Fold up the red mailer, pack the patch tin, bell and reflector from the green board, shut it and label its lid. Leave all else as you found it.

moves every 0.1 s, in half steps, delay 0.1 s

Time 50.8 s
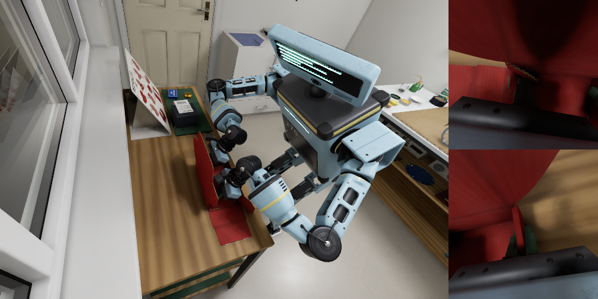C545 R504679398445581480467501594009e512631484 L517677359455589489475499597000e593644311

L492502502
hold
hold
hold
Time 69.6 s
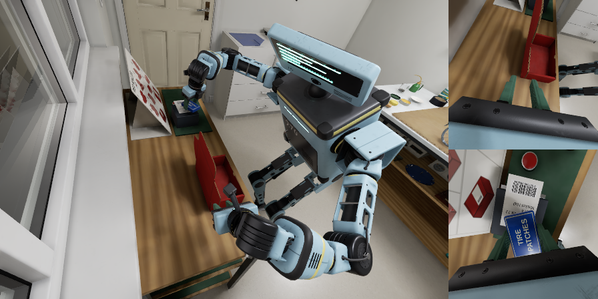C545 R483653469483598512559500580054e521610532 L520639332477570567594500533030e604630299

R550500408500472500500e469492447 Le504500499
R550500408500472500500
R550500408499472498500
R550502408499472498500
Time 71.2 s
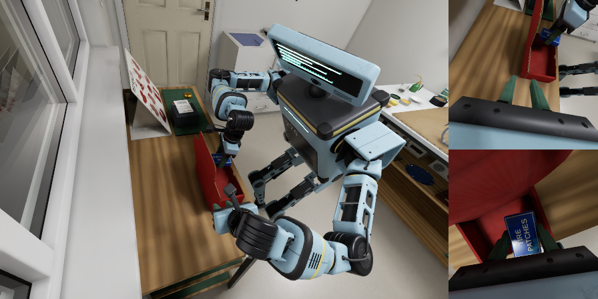C545 R522656384480598496480499598054e515609459 L520639332477570567594500533030e604630299

R519522409498480501500e535508421
R514544435498486501500
R507566467498492501500
R500574487498496501500
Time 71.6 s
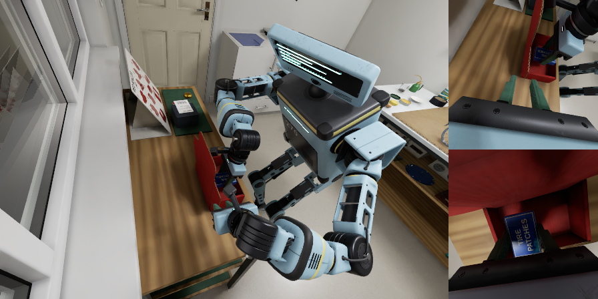C545 R526662368480598494468499595054e520612447 L520640331477570567594499533030e604630299

R499570498
R500558500
R501546502500500500510
R500524500
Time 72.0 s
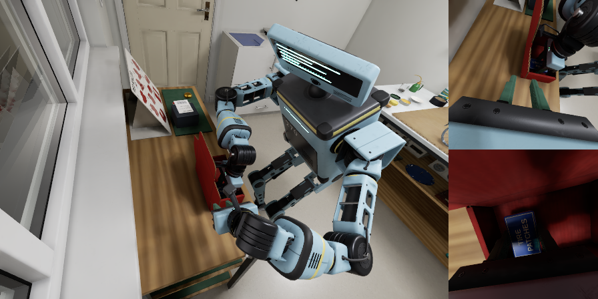C545 R526678366480598493466500594054e522622446 L520639332477570567594500533030e604630299

Re500496500
hold
hold
hold
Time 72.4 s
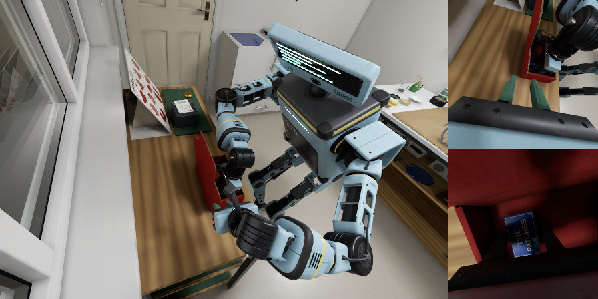C545 R526680366480598493466500594064e522621446 L520639332477570567594500533030e604630299

hold
R498466501 L500500500
R498428501
R498406509500502500500
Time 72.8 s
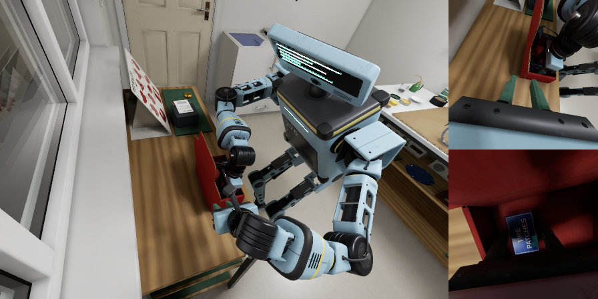C545 R526674366480598493466500594064e521620446 L520640332477570567594499533030e604630299

R496406522501504498500e487450519
R487432554502510493500e475462543
R480464585503514489503e466486573
R476482601504516484500e464502590
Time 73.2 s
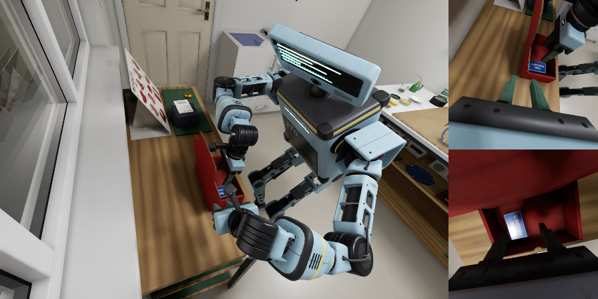C545 R524658375483598495471500596064e518611452 L520640331477570567594500533030e604630299

R478488607504518484500e469506593
R478492607504518486500e475506597
R477494605504518486500
R475494604503520489500
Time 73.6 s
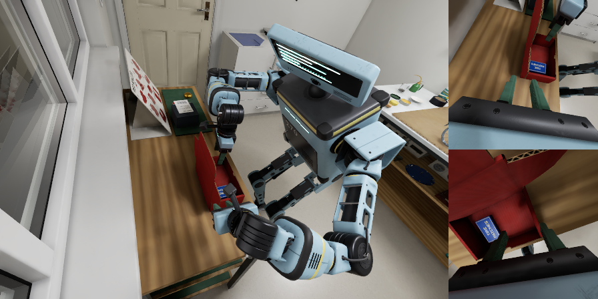C545 R518655398493600498484501599067e511611472 L520640332477570567594500533030e604630299

R473496604503522491503
R471496605502522493500
R468498603501522496500e510498602
R468500602501522498500
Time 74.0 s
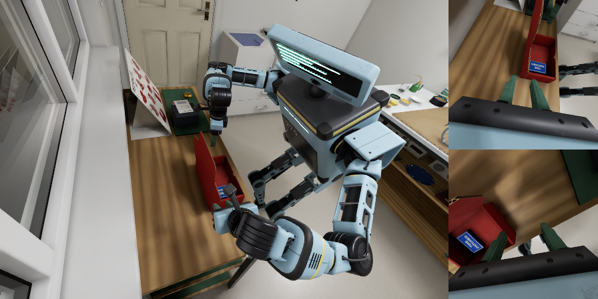C545 R512653421499600499500501600070e510613495 L520639332477570567594500533030e604630299

R468500602502522499500
R466502602502522499500
R464500603502524499500
R467500600500524500500
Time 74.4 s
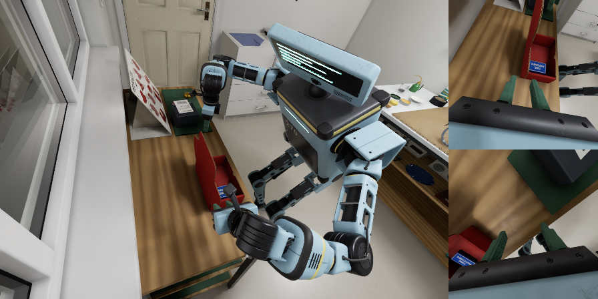C545 R504654444500600500518500598070e514613517 L520640332477570567594500533030e604630299

R467500600500524500500e544492583
R465500600502522499500e546490576
R466500602502522499500
R466502602502524499500
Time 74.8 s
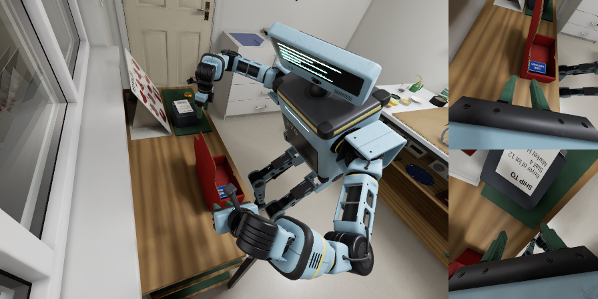C545 R496653466500600500535500594070e524612535 L520639332477570567594500533030e604630299

R465500600500524500500
R465500600500522500500
R466500602500522500500
R466498602501524502500
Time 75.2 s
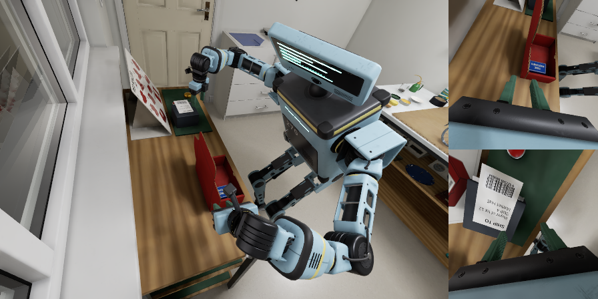C545 R488654489501600500551500586070e534611548 L520640332477570567594500533030e604630299

R465500600502524501500
R465500600502522499500
R467500600500522500500
R467500600500524500500
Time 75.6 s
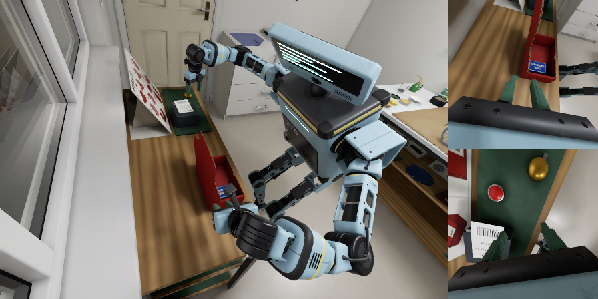C545 R480653514500600500567500574070e544610556 L520640332477570567594500533030e604630299

R466500602502524501500
R465500600502522501500
R469500593500520500500
R481500556500512500500
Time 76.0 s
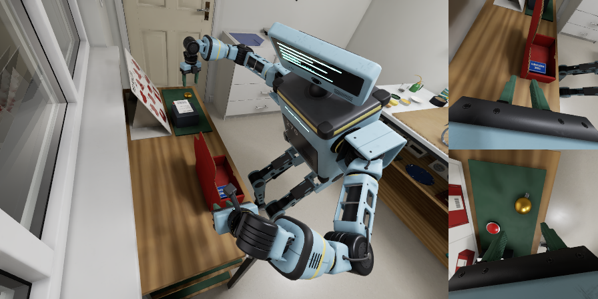C545 R473653534501600500578500563070e546610557 L520639332477570567594500533030e604630299

hold
hold
R499500498
R498508501501500502497
